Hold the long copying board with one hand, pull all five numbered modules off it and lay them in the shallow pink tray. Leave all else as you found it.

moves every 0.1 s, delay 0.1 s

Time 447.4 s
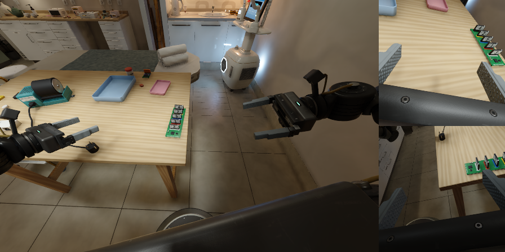C549 R542568315405532501502502600110e653525269 L407587326544535583589489457110e356602227

hold
B505500503
B518500510
B533501518
B540501522
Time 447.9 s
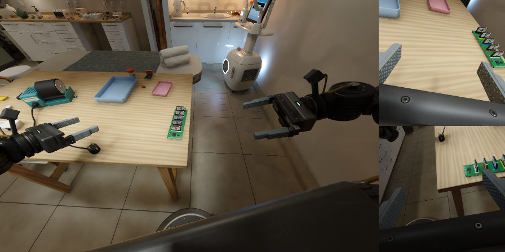C549 R542568315405532502502501600110e653526268 L407587327544534583589489457110e355602228

B538501520
B527500513
hold
hold
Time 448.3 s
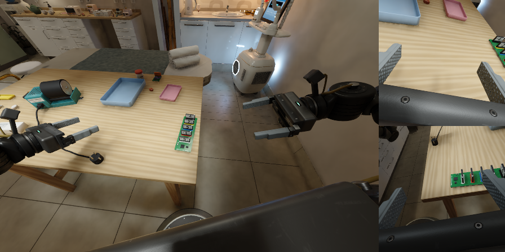C549 R543568315405533501502502600110e653525266 L407588326545535582589488457110e356602225

hold
hold
hold
R496503505500500499460 L508501503500504501482
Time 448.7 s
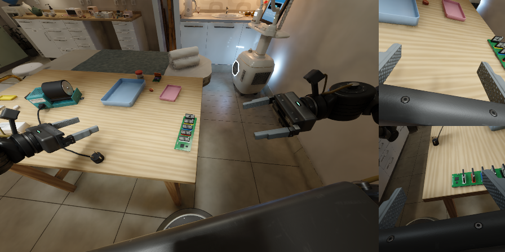C549 R542568315405532502502502600110e653525268 L407587326544535583589489457110e356602227

R493505508500501498460 L519500503500508503500
R490509513499501496460 L528501507499512504500
R488512518499501495460e501530528 L532502510499514504500
R489512519500502496460e497518526 L531502509499514504500
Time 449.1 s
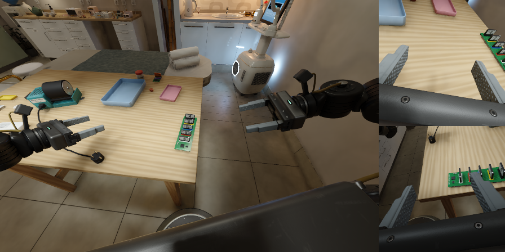C549 R539570319407536502503502600071e653531274 L415588329553537576584492446092e356601234

R489510517500502496460e491491524 L527502506499512504500
R489508515500502496468e485472525 L524501505499511504500e502491525
R487510515500502496500e482470527 L525501505499511504500e501489524
R485513520500502495500e477470532 L530502508499514504500e504486530
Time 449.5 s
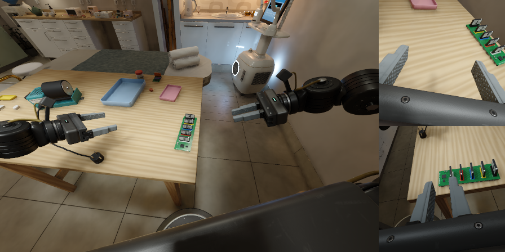C549 R534575326409541504505502600018e649531285 L427589332563541566574496433092e358599246

R483516525500502494500 L538503509499517505500e506484537
R481516527499502494500 L541503511499518506500e508479541
R480517527499503494500 L540503510499518506500e512479542
R481517526500503493500 L540503509499518505500e515479541
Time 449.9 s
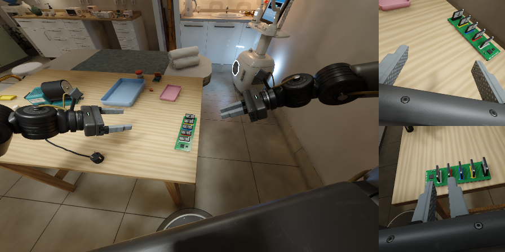C549 R527581335413549506508502600018e638519299 L442590335573547549556499417092e360593260

R481517525500502493500 L540504509499518505500e519480542
R482517526500502494500 L540505510499518506500e521478541
R482518527500503494500 L541507510499519506500e525476542
R482518526500503494500 L541509510499518506500e527475540
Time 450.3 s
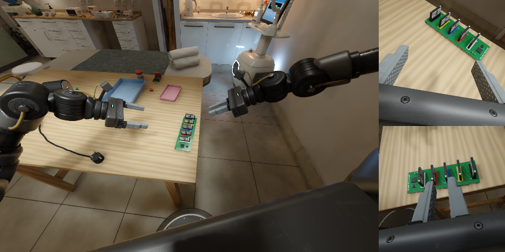C549 R519588345418556508511502599018e623513313 L458592340579554529533502406092e367584277

R482517525500502494500 L540510510499518506500e532477539
R482518525500502494500 L540512510499518506500e536474539
R482518525500502494500e471505522 L541514510499518506500e540473537
R485517522500502494500e478512519 L540516510499517506500
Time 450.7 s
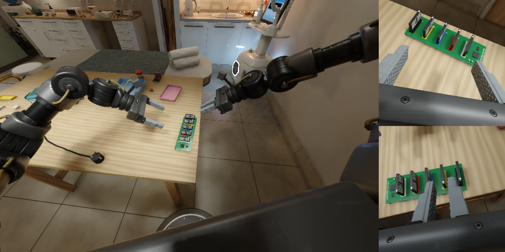C549 R511596356423563510514501599018e609511323 L475596344579561506507501400092e379574294

R487514519500502495500e484513515 L538516509499517506500e547476530
R491511514500502497500 L531514508500513505500e539477523
R494507509500501498500 L520509506500509503500e529483516
R496503504500501499500 L509505502e515493508
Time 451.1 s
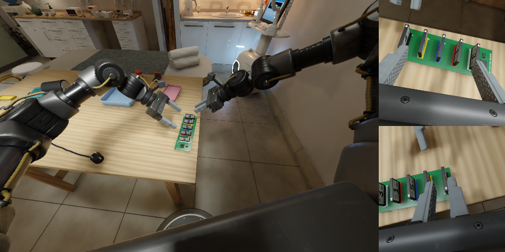C549 R506601363427568512516501599018e601516329 L488603348574566489486500401092e396564306

L502501500
hold
hold
hold
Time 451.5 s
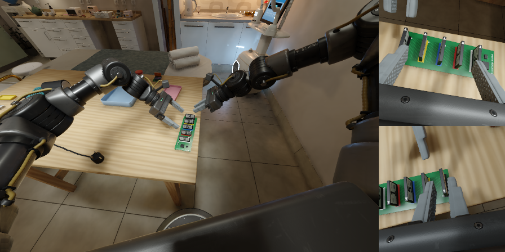C549 R505602364428568512517500599018e600516331 L490603348573567487484500401092e401562308

hold
R499501494500500500540 L502500505500500500460
R498501487500500499540 L504500510500500500460
R498501483500500499540 L505501513500500499460
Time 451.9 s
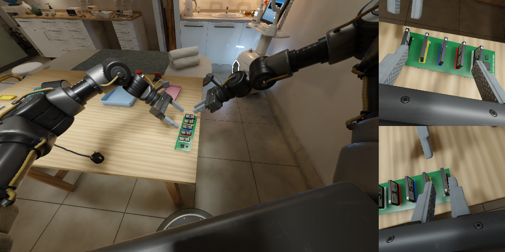C549 R505602362428568512517500599027e600516330 L491603350574567487484499401087e401562309

R498501483500500500540 L505501513501500499460
R498502483500500500540 L505500513501500499460
R497502483500500499528 L505500513500500500467
R497501483 L506500513500500499500
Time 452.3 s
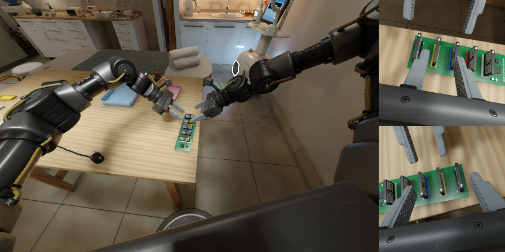C549 R504603355428569512517500599085e600515330 L492604355574566488483500401029e406560311

R497501483 L505500514
R497502483 L505501513
R497504484 L506501513500500500500
R495513488 L506502512500500499500
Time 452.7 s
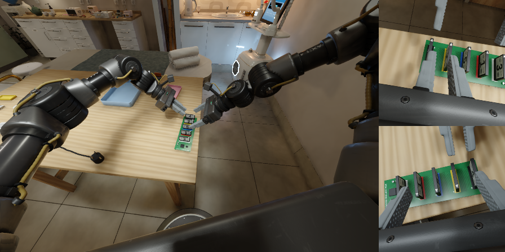C549 R503603348429569512517500599091e599514330 L495604360575565487483500401018e412558313

R493523494 L507504511
R493527498 L506508508
R494525500 L508512503
R497520500 L508514499
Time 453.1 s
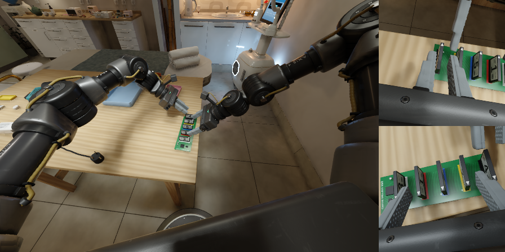C549 R501612346429569512517500599091e596519333 L497606364575564487483500401018e419556314

R499516500 L508514498
R500513500 L507513498
R501514500500500499500 L506511499
L504507500
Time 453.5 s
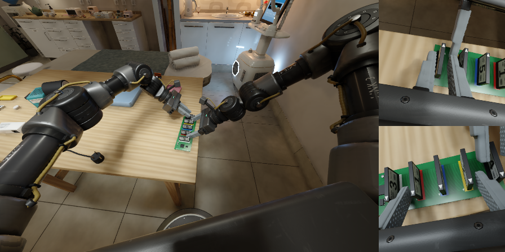C549 R500617347428568513517500599091e594525337 L500612364575564487483500401018e421560315

hold
R503515501 L500502502
hold
hold
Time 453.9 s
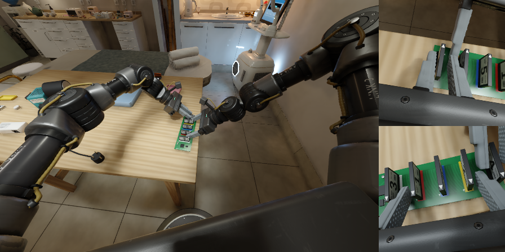C549 R499617347427567513517500599091e595526337 L501613364575564488483501401018e422561315

hold
hold
L500502504
hold
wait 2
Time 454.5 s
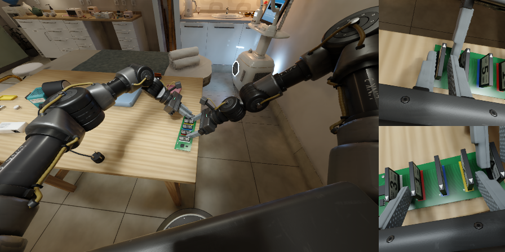C549 R500617347427567513517500599091e595526337 L501613364575564488483501401018e423561316

L500501502500500500482
hold
hold
L500501502499500500500
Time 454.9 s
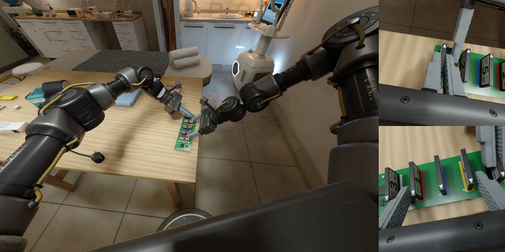C549 R500617347427567513517500599091e595526337 L501613364575565488483501401005e423561316

L500500502
L500497502
L500493502
L499489502
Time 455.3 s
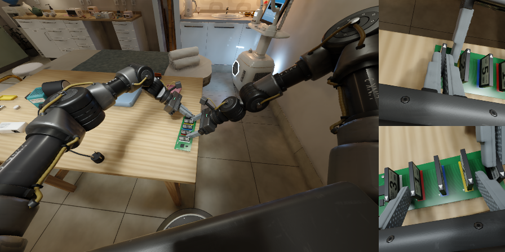C549 R499617347427567513517500599091e595526337 L501613364575565487483500401005e423560315

L497481504
L493471508501497499500
L490476514502492501500
L490487523503487502500
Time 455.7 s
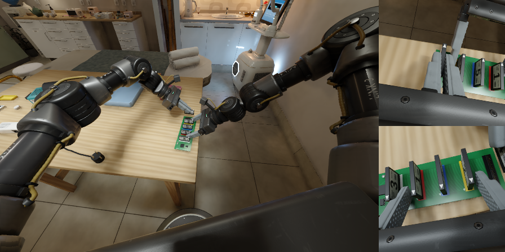C549 R499617347427567513517500599091e595526337 L499605366575565490486501401005e422556316

L491498530504483502500
L492503532504481502500
L491503533504480503500
L491503532505480503500
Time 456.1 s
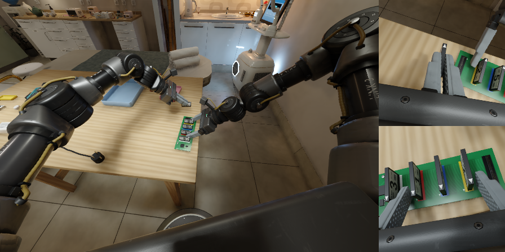C549 R500617347427567513517500599091e595526337 L496602377573567511509506401005e416557315

L491503532505480503500
L490503532505480503500
L491503532505480503500
L490504532505480503500
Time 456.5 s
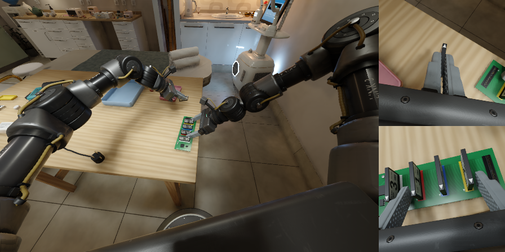C549 R500617347427567513517500599091e595526337 L492603389564569535536514408005e414559314

L491504531504480503500
L490504531504480503500
L490503531505480503500
L489503531505481503500
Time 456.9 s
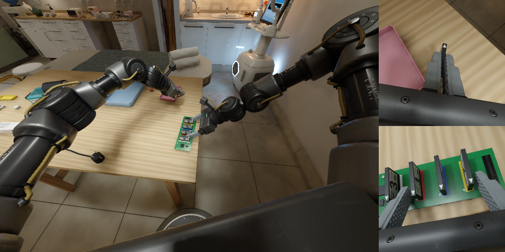C549 R500617347427567513517500599091e595526337 L487604401548568555559521422005e416560314

L489503530505481504500
L488503530505480504500
L489503530505480503500
L489503530505480503500
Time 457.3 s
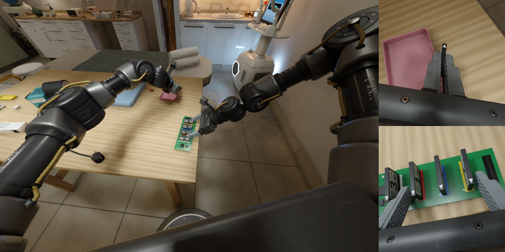C549 R500617347427567513517500599091e595526337 L483604412528566570577529442005e423560316

L489504530504480504500
L489504529504481504500
L490508526504482503500
L492516520504486503500
